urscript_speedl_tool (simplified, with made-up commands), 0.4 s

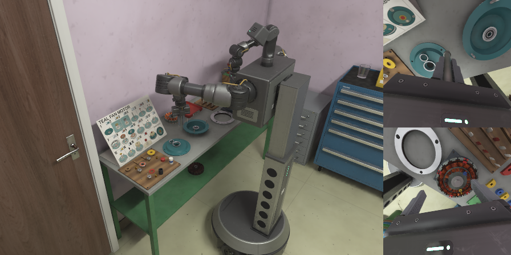R 307 937 1940, 0 100 0, -18 0 98, 110. L -69 1005 1581, 0 100 0, 96 0 27, 16. Base. Camera 1121, 0 55 84, 100 0 0

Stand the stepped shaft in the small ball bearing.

right: speedl(in_tool([0.000, 0.000, 0.000, 0.00, 0.00, 0.00]), a=5)
right: rq_move(0)
left: speedl(in_tool([0.120, 0.194, 0.008, 0.00, 0.00, 0.00]), a=5)
left: rq_move(234)
set_base([0.000, 0.000, 0.000])
